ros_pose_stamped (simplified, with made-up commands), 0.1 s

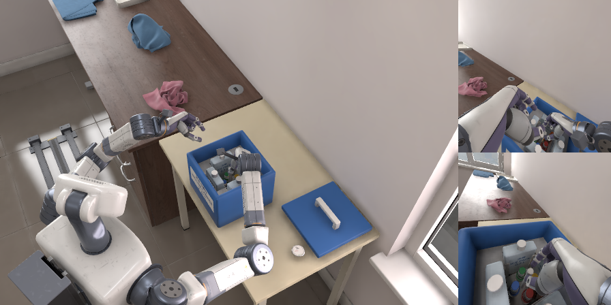R 655 52 162, -16 33 -93, 89 46 0, 11, tips 16 26 125, 16 60 126, 7 45 63, -10 43 56, -22 41 51. L 579 131 362, 38 -66 -64, -87 -50 0, 20, tips 15 -22 124, 15 -71 125, 6 -43 74, -10 -41 66, -21 -39 59. Base. Camera -168 -653 1557, 48 42 -77, 65 -76 -1
right_pose: {position: {x: 0.6547, y: 0.0516, z: 0.1616}, orientation: {x: -0.511, y: -0.839, z: -0.099, w: 0.159}}
right_gripper: {position: 0.0111}
right_thumb: {thumb_x: 0.0160, thumb_y: 0.0263, thumb_z: 0.1248}
right_index: {index_x: 0.0155, index_y: 0.0603, index_z: 0.1256}
right_middle: {middle_x: 0.0068, middle_y: 0.0446, middle_z: 0.0627}
right_ring: {ring_x: -0.0100, ring_y: 0.0430, ring_z: 0.0563}
right_little: {little_x: -0.0217, little_y: 0.0414, little_z: 0.0511}
left_pose: {position: {x: 0.5787, y: 0.1313, z: 0.3617}, orientation: {x: 0.784, y: -0.455, z: 0.366, w: 0.210}}
left_gripper: {position: 0.0198}
left_thumb: {thumb_x: 0.0149, thumb_y: -0.0223, thumb_z: 0.1243}
left_index: {index_x: 0.0153, index_y: -0.0709, index_z: 0.1251}
left_middle: {middle_x: 0.0063, middle_y: -0.0434, middle_z: 0.0737}
left_ring: {ring_x: -0.0103, ring_y: -0.0406, ring_z: 0.0658}
left_little: {little_x: -0.0214, little_y: -0.0388, little_z: 0.0595}
base: {forward: 0.0000, left: 0.0000, turn_left: 0.000}

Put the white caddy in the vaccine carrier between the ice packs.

right_pose: {position: {x: 0.6550, y: 0.0520, z: 0.1616}, orientation: {x: -0.511, y: -0.839, z: -0.099, w: 0.159}}
right_gripper: {position: 0.0216}
right_thumb: {thumb_x: 0.0150, thumb_y: 0.0192, thumb_z: 0.1243}
right_index: {index_x: 0.0150, index_y: 0.0688, index_z: 0.1257}
right_middle: {middle_x: 0.0063, middle_y: 0.0435, middle_z: 0.0692}
right_ring: {ring_x: -0.0099, ring_y: 0.0402, ring_z: 0.0615}
right_little: {little_x: -0.0212, little_y: 0.0399, little_z: 0.0558}
left_pose: {position: {x: 0.5789, y: 0.1313, z: 0.3618}, orientation: {x: 0.784, y: -0.455, z: 0.366, w: 0.210}}
left_gripper: {position: 0.0196}
left_thumb: {thumb_x: 0.0156, thumb_y: -0.0226, thumb_z: 0.1242}
left_index: {index_x: 0.0152, index_y: -0.0705, index_z: 0.1251}
left_middle: {middle_x: 0.0062, middle_y: -0.0435, middle_z: 0.0739}
left_ring: {ring_x: -0.0104, ring_y: -0.0406, ring_z: 0.0652}
left_little: {little_x: -0.0211, little_y: -0.0394, little_z: 0.0589}
base: {forward: 0.0001, left: 0.0002, turn_left: 0.000}
